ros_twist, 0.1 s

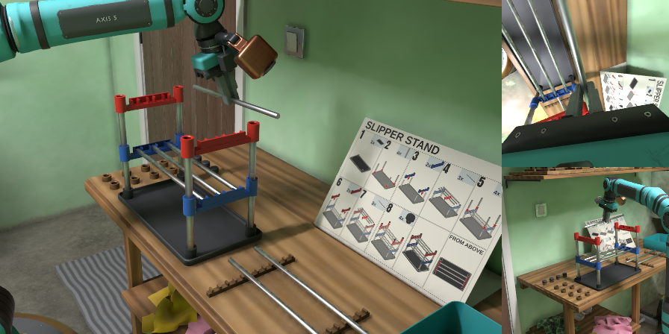R 668 48 335, 30 6 -95, 88 36 30, 11. Base. Camera 428 -1048 671, 23 88 -41, 97 -25 2

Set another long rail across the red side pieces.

twist: {linear: {x: -0.221, y: 0.086, z: -0.014}, angular: {x: -0.04, y: 0.36, z: 0.02}}
gripper: {position: 0.000}
cmd_vel: {linear: {x: 0.000, y: 0.000}, angular: {z: 0.00}}
